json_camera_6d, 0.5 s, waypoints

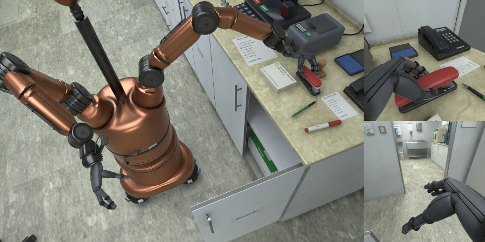R -195 220 848, 81 51 29, -28 77 -57, 81, tips 13 -10 103, 18 89 104, 3 90 105, -11 90 102. L 525 -193 1114, 27 95 15, -96 28 -2, 31, tips 13 -18 104, 17 -61 105, 3 -62 105, -11 -57 102. Camera 1832, -15 -56 -81
{"right": {"position": [-0.195, 0.220, 0.848], "rotation": [0.510, -0.379, -0.772, -0.284, 0.773, -0.567], "gripper": 0.081, "thumb": [0.013, -0.010, 0.103], "index": [0.018, 0.089, 0.104], "middle": [0.003, 0.090, 0.105], "ring": [-0.011, 0.090, 0.102]}, "left": {"position": [0.525, -0.193, 1.114], "rotation": [0.061, 0.135, -0.989, -0.960, 0.280, -0.021], "gripper": 0.031, "thumb": [0.013, -0.018, 0.104], "index": [0.017, -0.061, 0.105], "middle": [0.003, -0.062, 0.105], "ring": [-0.011, -0.057, 0.102]}}

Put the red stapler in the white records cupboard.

{"right": {"position": [-0.195, 0.220, 0.847], "rotation": [0.509, -0.379, -0.773, -0.284, 0.773, -0.567], "gripper": 0.081, "thumb": [0.013, -0.010, 0.103], "index": [0.018, 0.089, 0.104], "middle": [0.003, 0.090, 0.105], "ring": [-0.011, 0.090, 0.102]}, "left": {"position": [0.504, -0.220, 1.067], "rotation": [0.063, 0.131, -0.989, -0.959, 0.283, -0.023], "gripper": 0.016, "thumb": [0.014, -0.032, 0.101], "index": [0.017, -0.052, 0.103], "middle": [0.003, -0.057, 0.104], "ring": [-0.010, -0.055, 0.102]}}
